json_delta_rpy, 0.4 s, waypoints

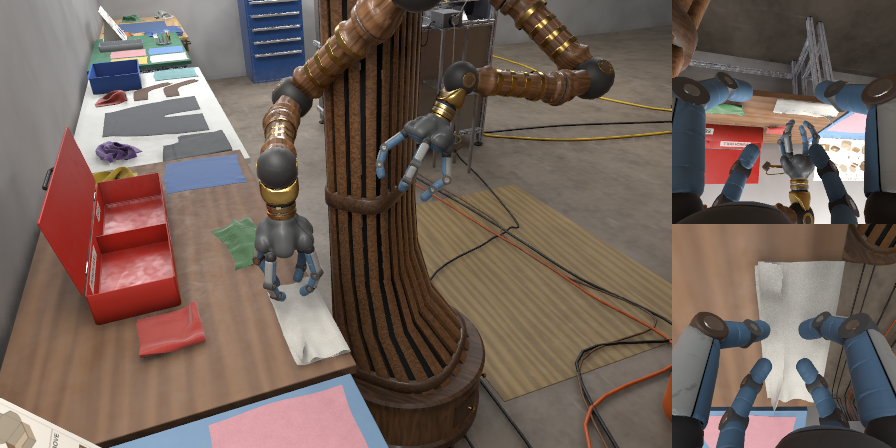R -73 -584 923, 0 0 -100, 100 3 0, 52, tips 0 -35 179, 36 0 179, 0 36 179, -35 0 179. L 70 -250 1050, -30 -49 -82, 91 13 -40, 100, tips 0 60 179, 60 0 179, 0 -60 179, -60 0 179. Base. Camera 443 -1317 1599, -41 76 -51, 89 45 -3

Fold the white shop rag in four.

{"right": {"position": {"x": -8.2, "y": 15.0, "z": -18.5}, "rotation": {"roll": 0.1, "pitch": 0.1, "yaw": 0.0}, "grip": 0.23, "thumb": {"thumb_x": 0.0, "thumb_y": 3.1, "thumb_z": -1.3}, "index": {"index_x": -3.1, "index_y": 0.0, "index_z": 0.0}, "middle": {"middle_x": 0.0, "middle_y": -3.1, "middle_z": 0.0}, "ring": {"ring_x": 2.5, "ring_y": 0.0, "ring_z": 0.0}}, "left": {"position": {"x": 0.2, "y": 0.2, "z": -0.3}, "thumb": {"thumb_x": 0.0, "thumb_y": 0.7, "thumb_z": 0.0}, "index": {"index_x": 0.3, "index_y": 0.0, "index_z": 0.0}, "middle": {"middle_x": 0.0, "middle_y": -0.3, "middle_z": 0.0}, "ring": {"ring_x": -0.3, "ring_y": 0.0, "ring_z": 0.0}}}
